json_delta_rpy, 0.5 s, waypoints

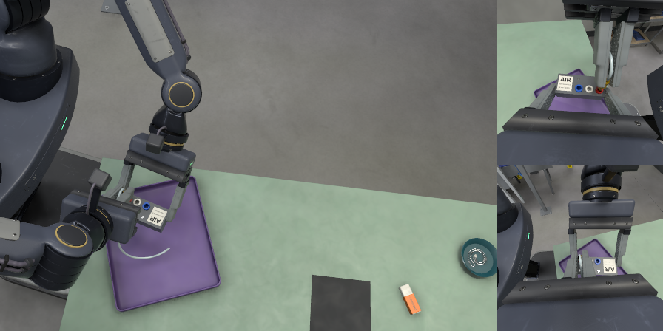R 415 -105 243, -1 71 -71, 100 1 0, 8. L 449 -98 196, -7 -75 -65, -100 10 0, 90. Camera 650 -353 1050, -5 41 -91, 96 28 8

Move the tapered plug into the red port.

{"right": {"position": {"x": 0.3, "y": 0.3, "z": -14.2}, "rotation": {"roll": 0.0, "pitch": -0.1, "yaw": 0.0}, "grip": 0.00}, "left": {"position": {"x": -0.1, "y": -0.1, "z": 0.2}, "grip": 0.72}}
